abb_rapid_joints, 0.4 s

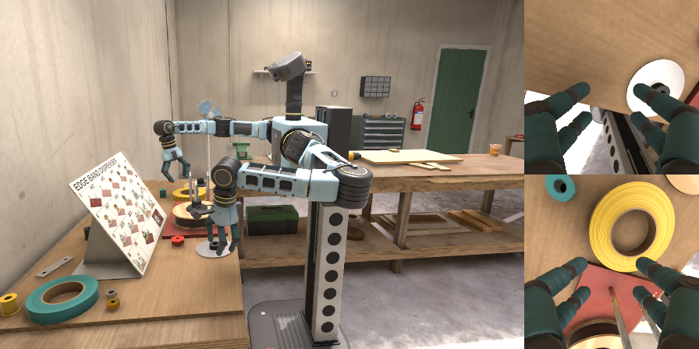R joints 90 32 -86 73 -83 103 17, 521 -179 947, -21 -1 -98, -88 -43 19, 50, tips 19 -33 131, 19 33 131, -19 33 131, -19 -33 131. L joints 118 109 -117 126 -88 86 -47, 338 390 908, 9 -20 -98, 39 -90 22, 44, tips 18 30 131, 19 -30 131, -19 -30 131, -19 30 131. Torso joints 654. Base. Camera 336 1197 1322, -13 -96 -26, -99 13 2
T_ROB_R: MoveAbsJ [90.0,31.7,-85.9,72.9,-83.4,103.2,17.1], vmax, fine, tool0;
T_ROB_R: g_MoveTo 49.7;
T_ROB_R: Set_thumb [18.8,-32.9,131.3];
T_ROB_R: Set_index [18.6,33.0,130.6];
T_ROB_R: Set_middle [-18.6,32.6,130.7];
T_ROB_R: Set_ring [-18.6,-32.7,130.8];
T_ROB_L: MoveAbsJ [117.7,108.6,-116.5,125.8,-87.9,86.4,-47.4], vmax, fine, tool0;
T_ROB_L: g_MoveTo 44.1;
T_ROB_L: Set_thumb [18.0,30.0,130.7];
T_ROB_L: Set_index [18.6,-30.3,131.3];
T_ROB_L: Set_middle [-18.6,-30.3,130.5];
T_ROB_L: Set_ring [-18.6,30.0,130.9];
Set_torso [653.6];
Set_base [0.0,0.0,0.0];

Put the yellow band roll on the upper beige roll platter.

T_ROB_R: MoveAbsJ [86.4,32.0,-89.5,71.8,-88.7,99.2,16.8], vmax, fine, tool0;
T_ROB_R: g_MoveTo 50.1;
T_ROB_R: Set_index [18.6,33.3,130.6];
T_ROB_R: Set_middle [-18.6,32.7,130.8];
T_ROB_R: Set_ring [-18.6,-32.8,130.9];
T_ROB_L: Set_thumb [18.1,30.2,130.8];
T_ROB_L: Set_index [18.6,-30.2,131.4];
T_ROB_L: Set_middle [-18.6,-30.6,130.5];
T_ROB_L: Set_ring [-18.6,30.4,130.9];
